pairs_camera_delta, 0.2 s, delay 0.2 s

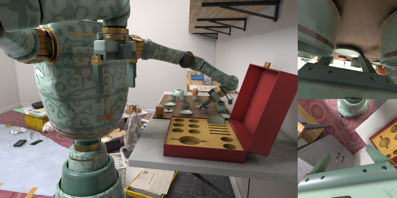R -89 -36 599, -1 97 23, 63 -17 76, 110. L 330 41 1314, -64 62 45, -42 20 -88, 74. Base. Camera 362, 1 -97 -23

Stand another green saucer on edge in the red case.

R: position x=+0 y=+0 z=+0 | L: position x=+6 y=-31 z=-33 rotation rx=+1.1 ry=-3.1 rz=-5.8 grip=-11 | base forward=+0 left=+0 turn_left=+0.0
